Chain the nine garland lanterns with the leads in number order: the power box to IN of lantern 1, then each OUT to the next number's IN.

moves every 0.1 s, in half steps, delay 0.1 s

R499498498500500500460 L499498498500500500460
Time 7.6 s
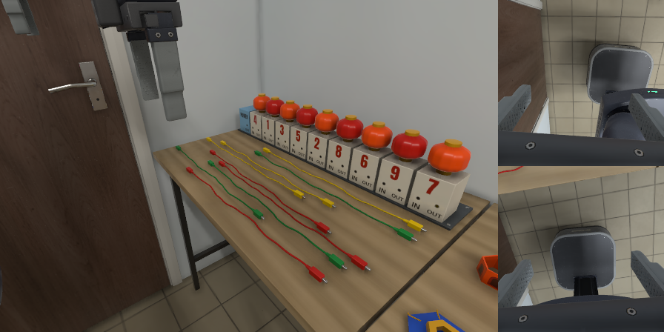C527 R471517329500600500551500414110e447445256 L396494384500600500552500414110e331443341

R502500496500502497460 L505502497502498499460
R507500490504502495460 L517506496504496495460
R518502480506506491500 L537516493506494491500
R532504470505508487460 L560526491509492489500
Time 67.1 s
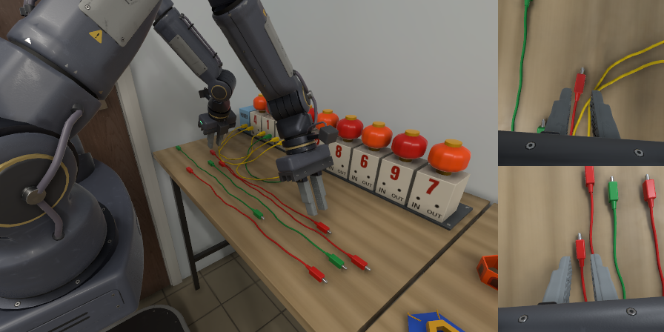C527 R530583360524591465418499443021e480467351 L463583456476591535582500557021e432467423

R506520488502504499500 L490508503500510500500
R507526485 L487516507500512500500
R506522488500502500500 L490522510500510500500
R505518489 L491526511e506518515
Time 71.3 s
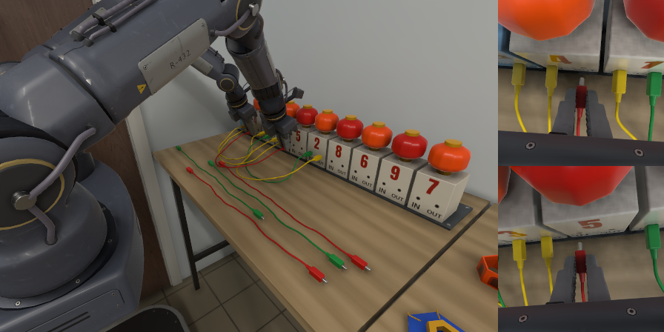C527 R523582443527590535556515419011e489486359 L495582484527590535557515419011e421479445

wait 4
L499498496
hold
hold
hold
R506498501 L505498504
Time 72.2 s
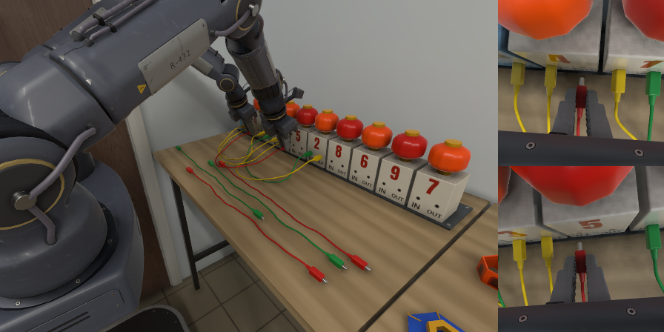C527 R523582443527590535556515419011e489486359 L495582483527590535557515419011e421479445

R512500506 L513496511498500501500
R515500507 L515498511
R513498505 L513496508
R516494506 L513496505
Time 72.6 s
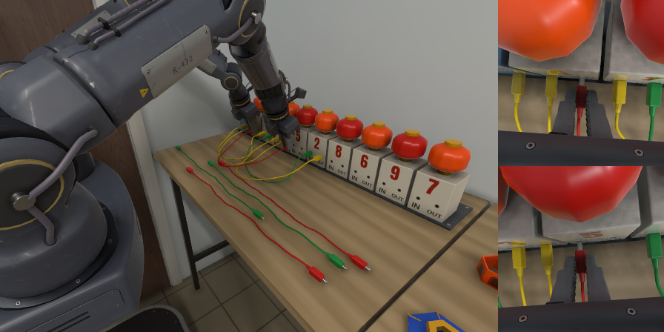C527 R526582445527590535556515419011e490488360 L498582485526590534557515419011e422482446

R519496509 L519496509
R523496511 L522496514
R526496513 L523496515
R525496511 L520496515
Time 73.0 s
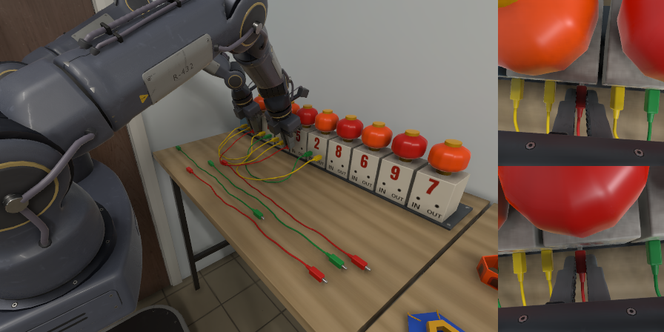C527 R527582445525591534556515419011e491491360 L499582486525591534557515419011e423484447

hold
hold
R506496501 L505498504
R494498495 L495498496
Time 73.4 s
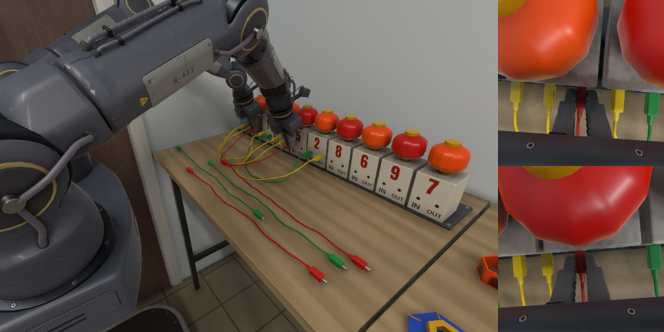C527 R528582446525590534556515419011e492492360 L500582486524591533557515419011e424484447

R493498493 L492500496
hold
L495498496
hold
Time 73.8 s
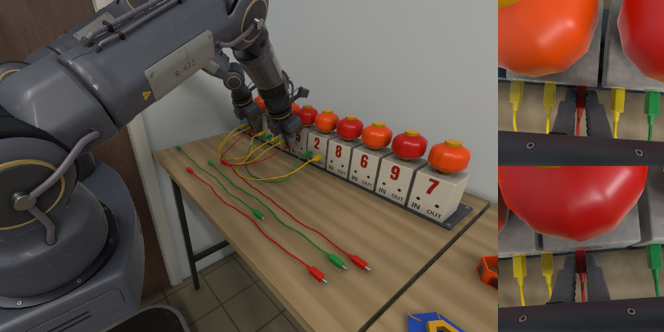C527 R528582446527589536556515419011e491489360 L499582486527590535556514419011e423482446

R497498495500500500510 L495498496500500500510
L498498497
R498498497 L499498498
hold
hold
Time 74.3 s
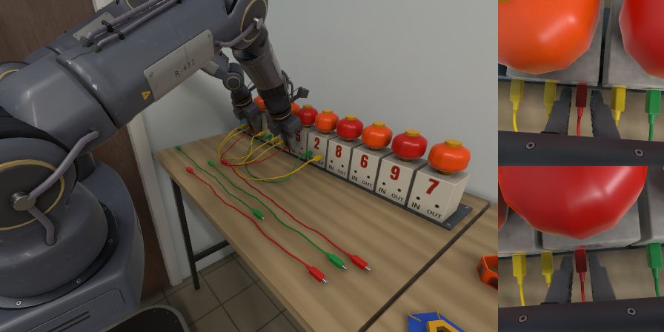C527 R527582446527589536557515419021e491489360 L499582486527590535556514419021e423483446

R500498497
R498496497 L498496497
R494488495 L497490495
R489478488500502500500 L493484493500498500500
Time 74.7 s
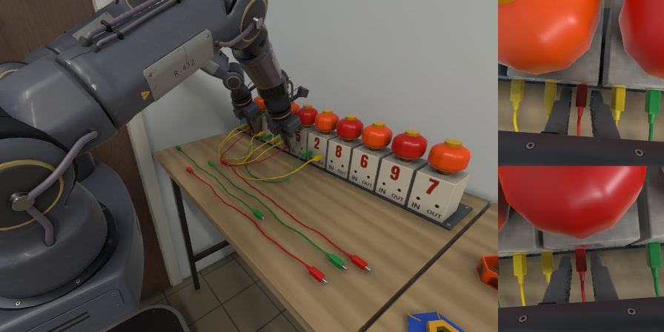C527 R527581445527589536556515419021e491489360 L499582486527590534557514419021e423483446

R483460476497512500500 L487474489502488499500
R478448459497522500500 L482466481502478499500
R482452434497530500500 L477458472500470497500e497462472
R493466407496536501500 L473458463499464496500
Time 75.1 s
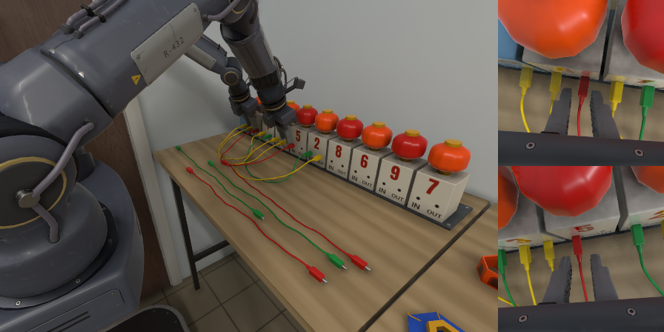C527 R523572437532590530545514412021e485477356 L496575483523590538567514427021e422475442

R503480394496538501500e480444465 L473468455499462496500
R509488393496540501500e483452466 L474476447499460496500
R514494392496540501500e483460473 L477484443500460497500
R512498393494540502500e483466476 L475490441500460497500
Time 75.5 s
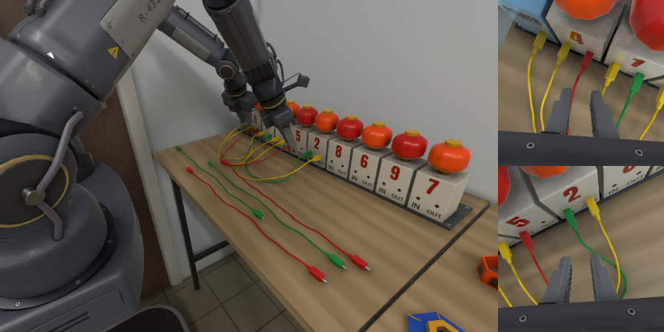C527 R525570416538591518519512402021e480465350 L491570473514589543585511449021e423467433

R514500392494540502500e485470476 L477496440499460496500
R515502391496540501500 L477498440499460496500
R516504395496538501500 L477500440498462497500
R517506392496540501500 L477506437498460497500
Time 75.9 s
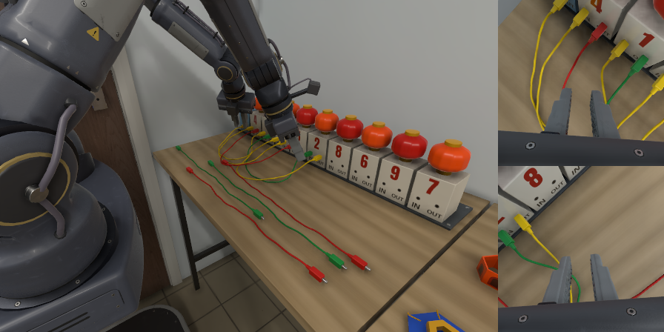C527 R528570394540591504491509401021e477459345 L486570461504589545596509474021e427464425

R518508391496540501500 L479508439499460496500
R518510394496538501500 L479510439499462496500
R519512396496538501500 L478510442499462496500
R519514393494540502500 L477514440499460496500
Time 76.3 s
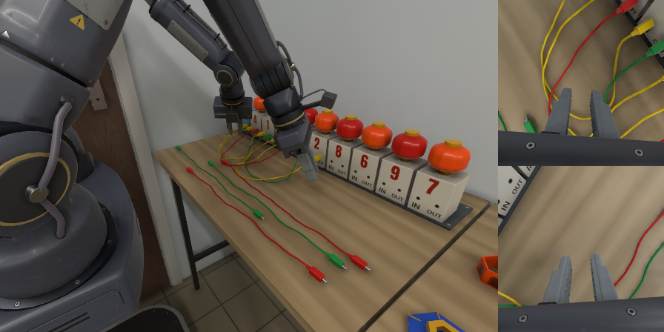C527 R532572372539592491463506407021e477457341 L482572449495589544600505502021e431463418

R519516396496540501500 L477518443500460497500
R520518397496540501500 L478522445499460498500
R521522399496540501500 L477526447498462497500
R520526404496538501500e533518488 L477528455499462496500e519514489
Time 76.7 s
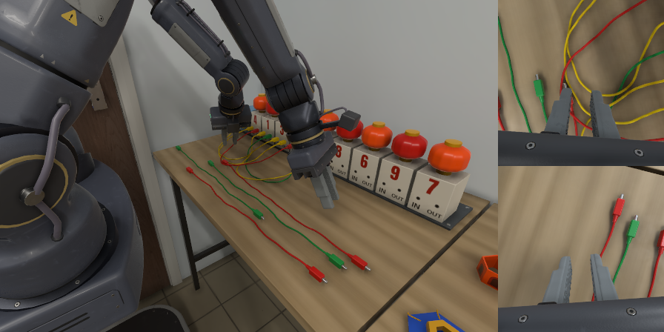C527 R537576351533591477438503421021e480458339 L477576437484590541595503530021e435464412

R518526418496538501500 L480530468499462496500
R514526441496536501500 L484528482499462496500
R510522463496530501500 L488522494499470496500
R505516479497520500500 L492516499500480497500
